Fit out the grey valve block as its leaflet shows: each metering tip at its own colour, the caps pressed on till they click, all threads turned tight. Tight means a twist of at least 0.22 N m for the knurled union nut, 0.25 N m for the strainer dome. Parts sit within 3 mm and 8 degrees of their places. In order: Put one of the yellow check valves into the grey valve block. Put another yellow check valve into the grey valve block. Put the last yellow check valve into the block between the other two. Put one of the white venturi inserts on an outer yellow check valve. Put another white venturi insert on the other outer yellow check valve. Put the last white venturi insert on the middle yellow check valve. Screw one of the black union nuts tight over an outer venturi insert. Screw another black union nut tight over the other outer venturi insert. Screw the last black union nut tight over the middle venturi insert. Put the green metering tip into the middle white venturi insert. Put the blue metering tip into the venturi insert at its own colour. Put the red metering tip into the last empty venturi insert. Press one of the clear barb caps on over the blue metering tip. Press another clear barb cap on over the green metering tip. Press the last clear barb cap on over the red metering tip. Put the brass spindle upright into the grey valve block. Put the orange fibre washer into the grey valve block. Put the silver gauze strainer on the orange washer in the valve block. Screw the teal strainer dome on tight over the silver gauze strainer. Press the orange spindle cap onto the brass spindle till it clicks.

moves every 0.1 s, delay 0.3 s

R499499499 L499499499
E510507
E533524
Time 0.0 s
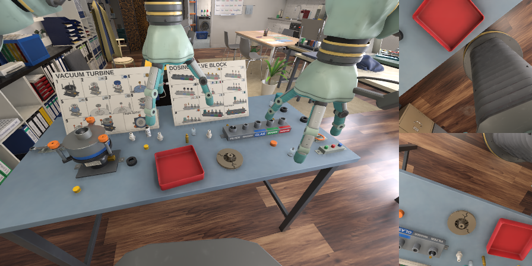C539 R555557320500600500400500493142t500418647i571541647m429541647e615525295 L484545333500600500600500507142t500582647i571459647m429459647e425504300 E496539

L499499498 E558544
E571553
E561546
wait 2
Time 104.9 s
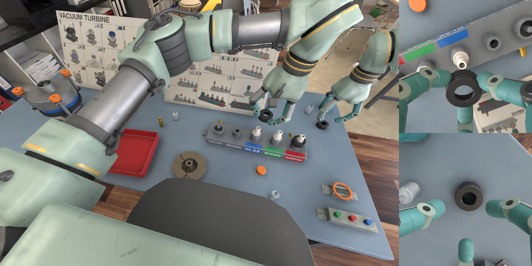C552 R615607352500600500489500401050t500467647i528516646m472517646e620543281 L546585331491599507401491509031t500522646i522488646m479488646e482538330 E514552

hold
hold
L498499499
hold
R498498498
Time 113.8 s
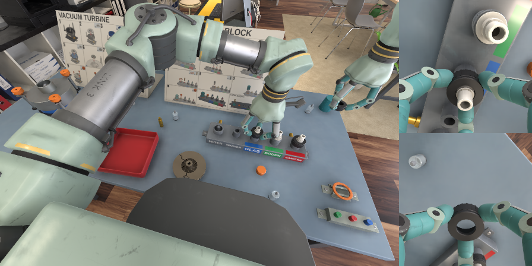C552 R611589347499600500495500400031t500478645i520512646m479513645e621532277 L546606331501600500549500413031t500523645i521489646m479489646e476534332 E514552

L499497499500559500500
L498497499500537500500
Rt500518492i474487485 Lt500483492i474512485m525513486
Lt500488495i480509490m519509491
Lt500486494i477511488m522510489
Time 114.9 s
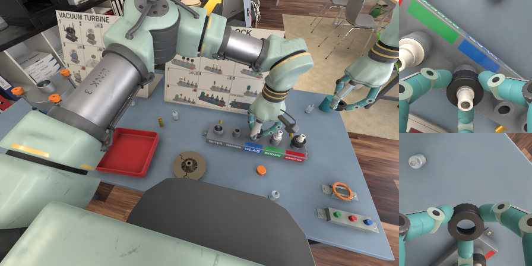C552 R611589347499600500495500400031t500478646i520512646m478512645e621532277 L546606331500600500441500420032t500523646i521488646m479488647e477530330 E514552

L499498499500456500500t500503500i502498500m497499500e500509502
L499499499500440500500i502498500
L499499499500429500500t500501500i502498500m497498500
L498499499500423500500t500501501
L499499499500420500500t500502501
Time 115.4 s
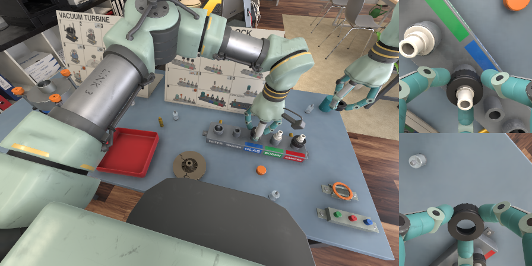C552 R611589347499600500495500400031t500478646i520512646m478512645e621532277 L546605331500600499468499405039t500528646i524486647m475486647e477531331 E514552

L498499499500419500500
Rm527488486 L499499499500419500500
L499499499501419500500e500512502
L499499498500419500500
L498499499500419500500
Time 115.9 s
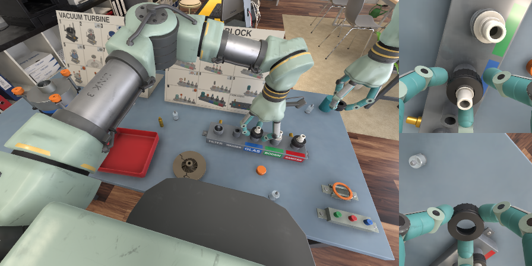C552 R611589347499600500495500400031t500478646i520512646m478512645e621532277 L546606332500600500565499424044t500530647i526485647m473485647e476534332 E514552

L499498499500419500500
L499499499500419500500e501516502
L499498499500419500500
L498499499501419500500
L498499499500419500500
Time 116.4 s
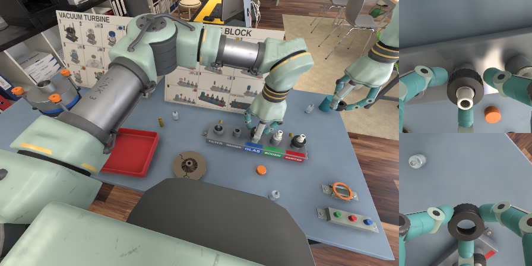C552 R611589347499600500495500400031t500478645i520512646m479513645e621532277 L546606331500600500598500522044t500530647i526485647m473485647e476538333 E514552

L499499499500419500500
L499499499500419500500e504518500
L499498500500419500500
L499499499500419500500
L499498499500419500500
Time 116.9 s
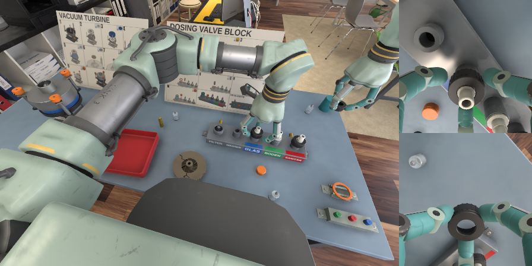C552 R611589347499600500495500400031t500478645i520512646m479513645e621533277 L546606331500600500527500596044t500530647i526485647m473485647e475544333 E514552

Re498501504 L498499499500419500500e504521499
L498499499500420500500
L498499499500420500500
L499499499500421500500
Rm526487485 L499499499500438500500
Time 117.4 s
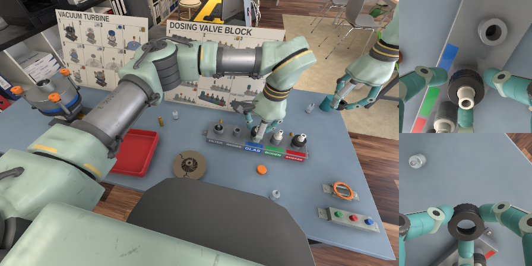C552 R611589347499600500495500400031t500478645i520512646m479513645e621532277 L546605331500600500427500569044t500530647i526485647m473485647e476550333 E514552

L499499499500462500500
hold
L499499499500494500500
hold
hold
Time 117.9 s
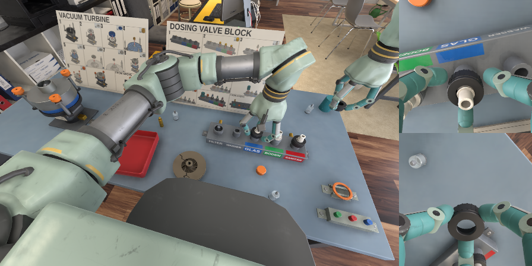C552 R611589347499600500495499400031t500478645i520512646m479513645e621533277 L546606332500600500400500492044t500530647i526485647m473485647e477558333 E514552

L499499499500502500500t500497500i497502500m503501500
L498499499500504500500t500495500i495503500m505503500
L498498499500507500500t500495500m505503500
L498498499500510500500t500495500i496503500m505503500
L499498499500520500500t500495498i494504497m507504497
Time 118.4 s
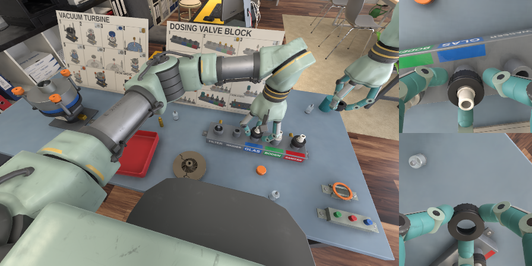C552 R611589347499600500495500400031t500478645i520512646m479513645e621533277 L546606331499600500401499489041t500528647i525486647m474485647e477558333 E514552

L499499499500532500500t500488495i484510492m517509492
L499499499500550500500t500482491i477514486m525513486
L499498499500564500500t500483492i479513488m523512488e498486501
L499498499500574499500t500485493i482511490m519511490
L499498499500578499500t500488495i484509492m517510492
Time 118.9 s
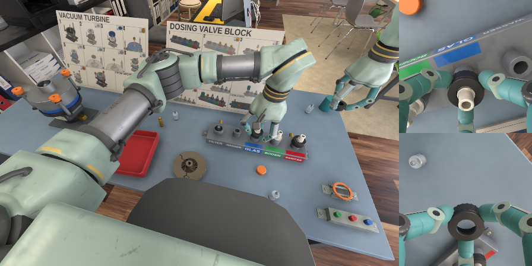C552 R611589347499600500495500400031t500478645i520512646m479513645e621533277 L546606331499600500401499514032t500524646i520488646m478488647e477556333 E514552

L499498499500580500500t500486494i483510491m519510490
L499498499500581500500t500483492i480512489m522512488
L499498499500581500500t500481491i477513487m524513486
L499498499500581500500t500480490i475514485m526514485
L499498499500581500500e501486499
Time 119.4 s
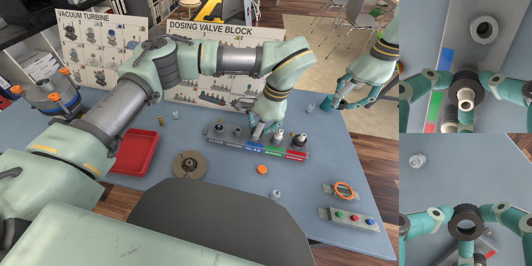C552 R611588347499600500495500400031t500478645i520512646m479513645e621532277 L546605331499600500457499590031t500524646i520489646m478488646e476549333 E514552

L499497498500581500500
L499497498500581500500
L499498498500581500500
L499497498500581500500
L498497498500581500500
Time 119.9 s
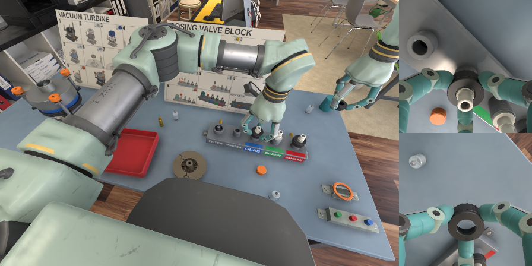C552 R611589347499600500495499400031t500478645i520512646m479513645e621533277 L546606331500600501559500581031t500523646i520489646m479488646e476543333 E514552

Ri473488485m526486485 L498497498499581500500e502491498
L498497498499581500500m525516485
L498498498499581500500
L498497498500581500500
L498497498500581500500
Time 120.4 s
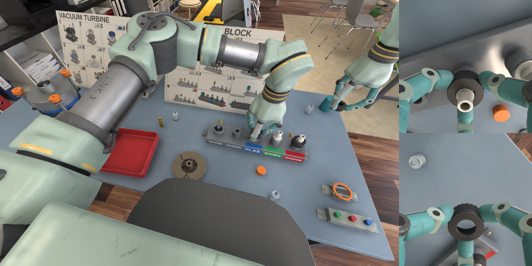C552 R611589347499600500495499400031t500478645i520513646m478513645e621533277 L546606331500600500599500485031t500523646i520489646m479488646e476538332 E514552

L498497498500581500500
Ri474486485m527488485 L498497498500581500500
L498497498500580500500
L498497499500580500500
L498497499500577500500
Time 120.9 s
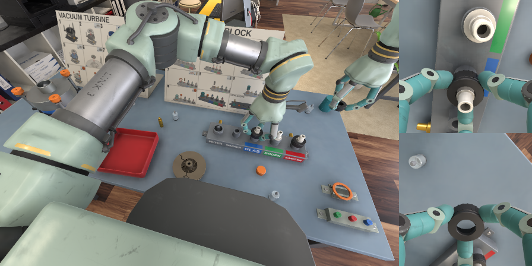C552 R611589347499600500495499400031t500478645i520513646m478512645e621533277 L546606331500600500534500406031t500523646i520488646m479488646e476534331 E514552

L498497499500557500500
L498497499500534500500
hold
hold
hold
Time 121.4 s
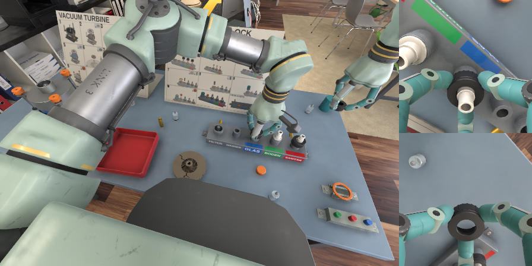C552 R611589347499600500495500400031t500478645i520512646m478513645e621533277 L546606331500600500442500419031t500523646i520488646m479488646e477531330 E514552

hold
L498497499500498500500t500485494i481512490m520512490
L498497499500494500500t500495498i493504497m507504497e500505501
L498497499500484500500t500501500i501500500m499500500
L498498499500471500500t500502500i501499500m498499500
L498498499500452500500t500503500i502498500m497499500
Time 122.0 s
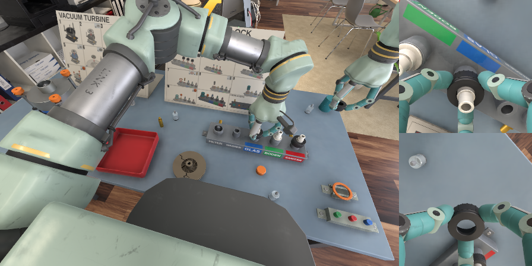C552 R611589347499600500495500400031t500478645i520512646m478513645e621533277 L546606331500600500436500423031t500523646i520488646m479488646e477530330 E514552

L498498500500436500500t500503500i502498500m497499500
L498499500500426500500
L498499500500421500500
L498499499500419500500t500501500i502499500
L499499499500419500500t500502500i502499500e499513503
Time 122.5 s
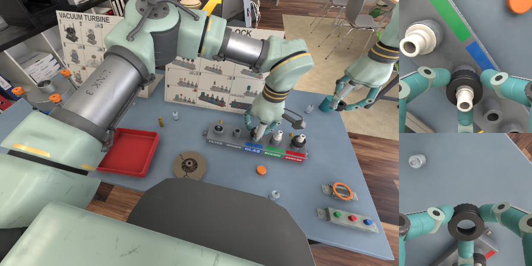C552 R611589347499600500495500400031t500478645i520512646m478513645e621533277 L546606331500600500474500403039t500527646i524487647m475486647e477532331 E514552

L499499498500418500500
L499499499500418500500
L499499499501418500500
L499499499501418500500
L499498499501418500500
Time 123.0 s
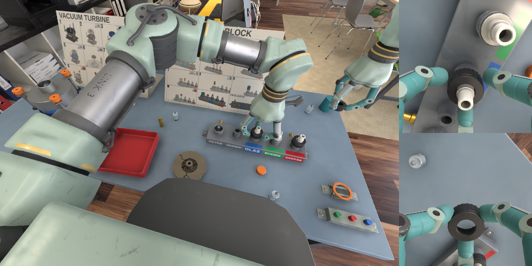C552 R611589347499600500495500400031t500478645i520512646m478513645e621533277 L546606332500600500572500431043t500530646i526485647m474485647e476535332 E514552

L498499498500418500500e500516502
L498499499500418500500
L498499499500418500500
L499499499500418500500
L499498499500418500500
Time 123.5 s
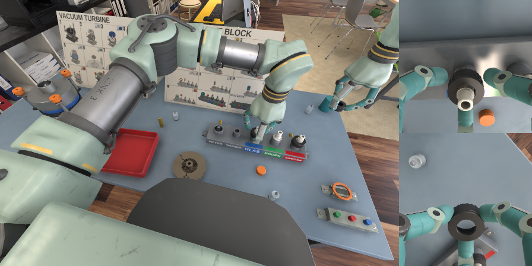C552 R611590347499600500495500400031t500478645i520512646m478513645e621533277 L546606332500600500595500532044t500530646i526485647m474485647e476539333 E514552

L499499499500418500500e501521501
L499499499500419500500
L499499499500419500500
L499499499500418500500
Rm528488484 L499499499500418500500
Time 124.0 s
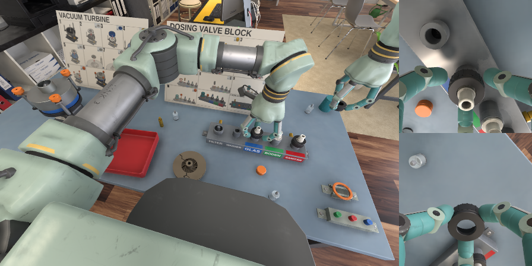C552 R611589347499600500495500400031t500478645i520512646m478513645e621533277 L546606331500600500515500599044t500530646i526485647m474485647e475545333 E514552

L499499499500418500500
L498499499500418501500
Rt499517493i473487484m527487484 L498499499500422501500
L498498499500443500500
L499498499500466500500
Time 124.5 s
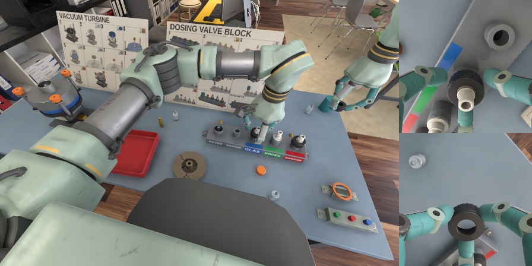C552 R611590347499600500495500400031t500478645i520512646m479513645e621533277 L546606332500600500419500558044t500530646i526485647m474485647e476553333 E514552

hold
hold
L499499499
hold
Lt500497501i496502500m504502500
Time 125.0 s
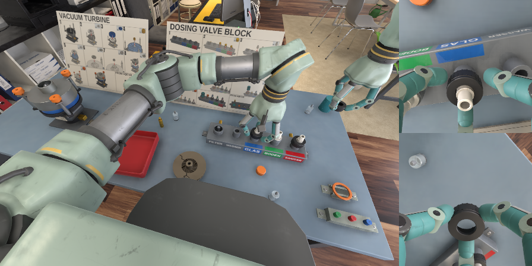C552 R611590347499600500495500400031t500478646i520512646m479513645e621533277 L546606332500600499400499490044t500530646i526485647m474485647e476558333 E514552

L499499499500503500500t500496501m505503500
L499499499500505500500t500495500i496503500m505503500
L499499499500507500500i498501500m502501500
L499499499500510500500t500495498i493504497m507504497
L499499499500519500500t500489495i485508493m516508492e500498500
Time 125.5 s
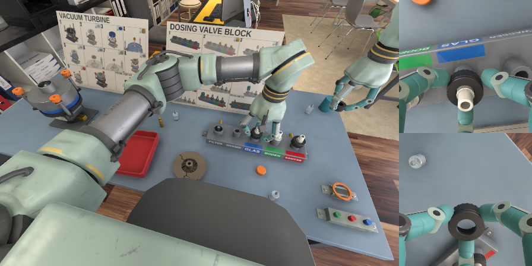C552 R611590347499600500495500400031t500478646i520512646m479513645e621533277 L546606332499600499400499490037t500527647i523487647m477487647e477558333 E514552

L499498499500532499500t500485493i481511490m520511489
L499498499500550499500t500486494i483511491m520510490
L499497499500564499500m519509491
L499498499501574500500
L499498499501578500500
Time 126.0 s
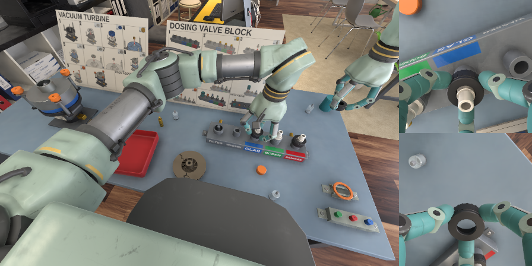C552 R611589347499600499495499400031t500478646i520512646m479513645e621532277 L546605332499600499401500515032t500524646i520487646m479489646e477555333 E514552

L499498499500580500500t500486494i482512490m520509490e500484500
L498498499500581500500t500484493i480514489m523511488
Rt499517492m526486485 L498497499500581500500t500482491i478515486m525512486
L498498499500581499500t500481491i477516486m526512485
L498498499500581500500
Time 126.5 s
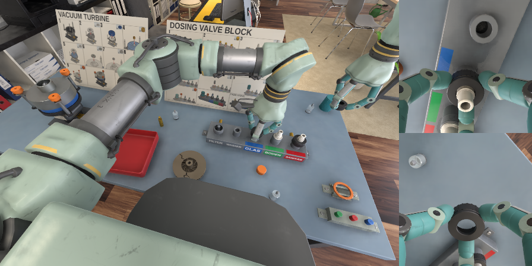C552 R611589347499600499495499400031t500478646i520512646m479513645e621533277 L546606332499600500457499590032t500524646i520487646m479489646e476549333 E514552

L498497499500581500500
L498497499500581500500e501488498
L498497499500581500500
L498498499500581500500
L498497499500581500500
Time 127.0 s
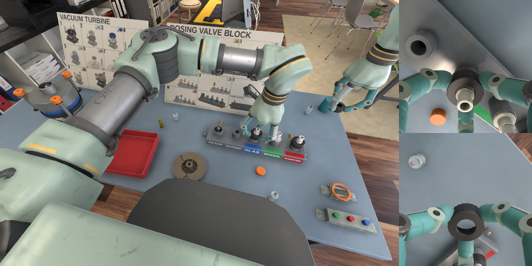C552 R611591347499600500495500400031t500478646i520512646m479513645e622534277 L546608331500600501560500580031t500524646i521488646m479489646e476544333 E514552

L498497499500581500500
L499497499500581500500
L499497499500581500500
L499497499500581500500
L499497499500581500500
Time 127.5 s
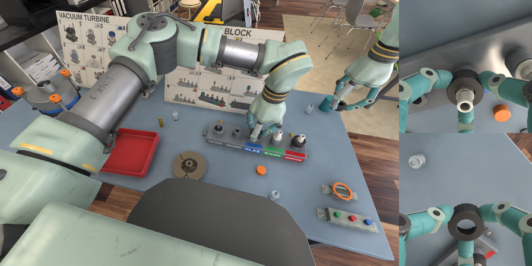C552 R611589347499600500495499400031t500478646i520512646m479513645e621533277 L546606331500600500599500485031t500524646i521488646m480489646e476538332 E514552

L499497499500581500500
L499497499500581500500e503496498
L499497499500581500500
L499497499500581500500
L499497499500577500500
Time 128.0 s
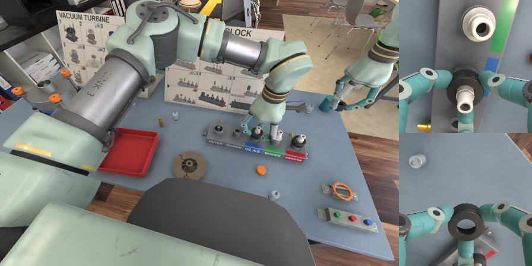C552 R611589347499600500495500400031t500478646i520512646m479513645e621533277 L546607331500600500533500406031t500524646i521488646m480489646e477533331 E514552

L499497499500557500500
L499497499500534500500
hold
Lt500487494i483512491m518509491
Lt500487495m517508492
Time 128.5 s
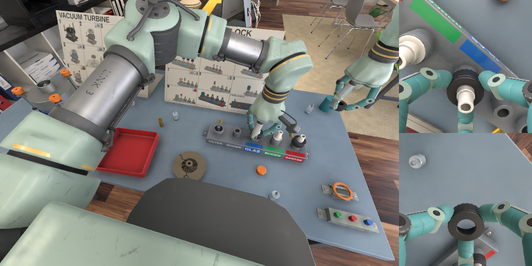C552 R611589347499600500495499400031t500478646i520512646m479513645e621533277 L546607331500600500441500419031t500524646i521488646m480489646e477531331 E514552

hold
Lt500490496i487509494m514506494
L498497498500498500500t500496498i496503498m505502498
L499497498500495500500t500501500i501500500m499500500
L499498498500484500500t500502500i502499500m499499500
L499498498500471500500t500503500i502499500m498499500
L498499498500453500500i502499500
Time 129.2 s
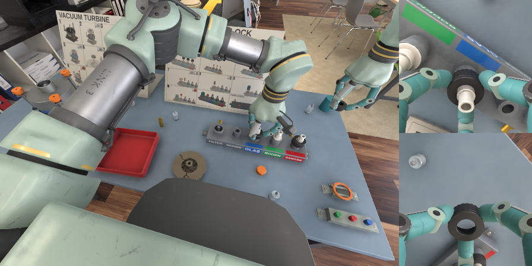C552 R611589347499600500495500400031t500478646i520512646m479513645e621533277 L546606332500600500435500424033t500525646i521488646m479488646e477531330 E514552

L498499498500439500500m499500499
L498499499500429500500m499500499
L499499499500425500500
L499499500500423500500i501499500e499513503
L498499499500422500500t500501500m499499500
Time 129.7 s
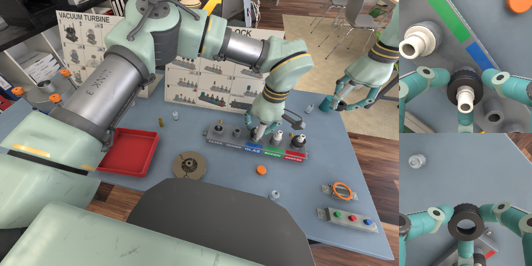C552 R611589347499600500495500400031t500478646i520512646m479513645e621533277 L546606331500600500472500404039t500528646i524486646m476486646e477531331 E514552

L498499499500421500500t500502500i501499500
Rt499517492m527488485 L498498499500421500500m499499501
L499499499501422500500t500501501m499499501
L499499499501422500500i501499500
L499499499501422500500
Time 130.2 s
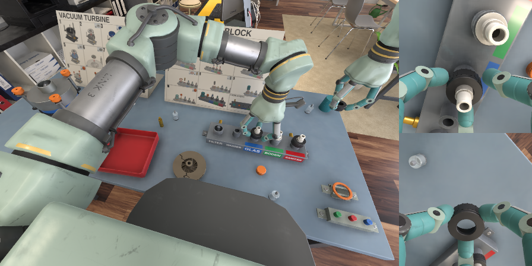C552 R611589347499600500495500400031t500478646i520512646m479513645e621533277 L546606331500600500567500426042t500529646i525486646m475486646e476535332 E514552

L499499499500422500500e500515502
L499499499500422500500
L499499499500422500500
L499498499500422500500
L499498499500425500500
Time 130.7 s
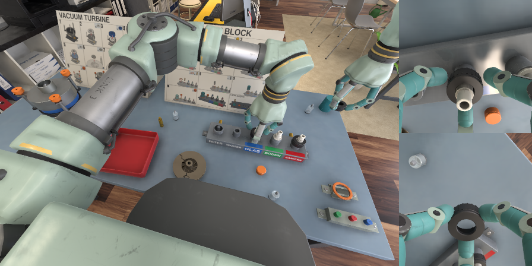C552 R611589347499600500495500400031t500478646i520512646m479513645e621533277 L546606331500600500598500521044t500530647i526485646m474485647e476538333 E514552

L498499499500445500500
L498499499500467500500
hold
hold
hold
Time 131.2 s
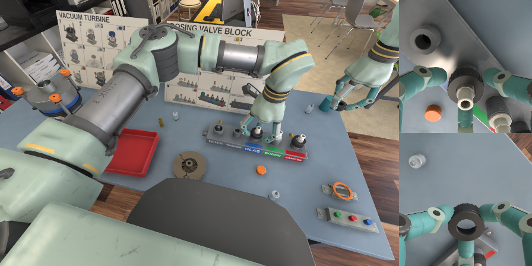C552 R611589347499600500495500400031t500478646i520512646m479513645e621533277 L546606331500600500536500593044t500530647i526485646m474485647e476543333 E514552

hold
L499498500500502500500t500495500i497502500m504502500
L499499500500504500500t500494500i496502500m505503500
L499499500500507500500t500494500m505503500
L499499499500510500500t500499500i496502501m504503500
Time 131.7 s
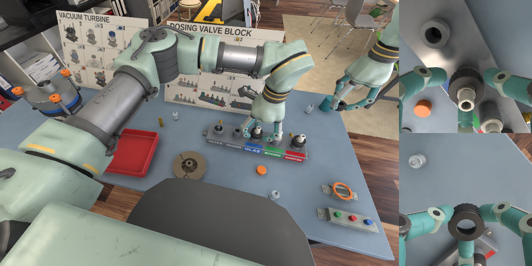C552 R611589347499600500495500400031t500478646i520512646m479513645e621533277 L546606331500600500524500597044t500530647i526485646m474485647e476544333 E514552

L499499499500520500500i496502500m501500499
L499499499500532500500t500494498i496503498m506503498
L499499499501545499500t500486495i488508494m515507494e502495499
L499499499500555499500t500484494i485511492m518510492
L498498499500562499500m517509492
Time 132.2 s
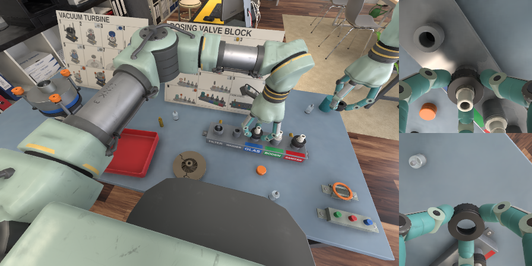C552 R611589347499600500495500400031t500478646i520512646m479513645e621533277 L546606332499600500538500593035t500526647i522486647m478488647e476543333 E514552

L498498499500565500500t500487494i487510493m515508493
L498498499500566500500t500488495i488509494m513507494
L498498499500566500500t500487494i487510493m515508493
L498498500500566500500t500489495i489509494m513507494
L499498500500564499500
